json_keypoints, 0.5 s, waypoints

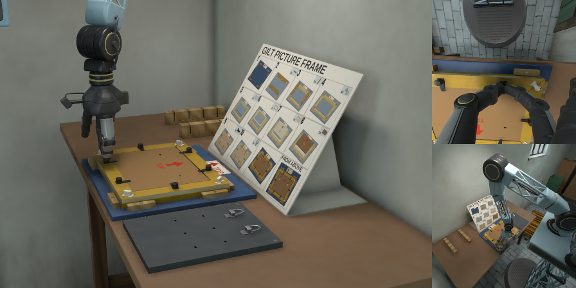R 398 74 57, 0 0 -100, 8 100 0, 0, tips 0 -11 175, 30 126 155, 0 9 175, -30 126 155. Base. Camera 26 -1308 538, 42 85 -31, 90 -45 0
{"arm": {"points": [397.9, 73.7, 177.0, 396.9, 63.9, 56.9, 398.5, 83.8, 57.0], "thumb": [0.0, -11.2, 174.9], "index": [30.3, 126.2, 155.3], "middle": [0.0, 9.0, 175.4], "ring": [-30.3, 126.4, 155.2]}, "base": [0.0, 0.0, 0.000]}

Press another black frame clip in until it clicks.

{"arm": {"points": [398.1, 73.1, 159.9, 397.0, 63.0, 40.0, 398.7, 83.0, 39.9], "thumb": [0.0, -4.7, 174.1], "index": [30.3, 125.4, 156.0], "middle": [0.0, 2.1, 175.4], "ring": [-30.3, 126.5, 155.1]}}
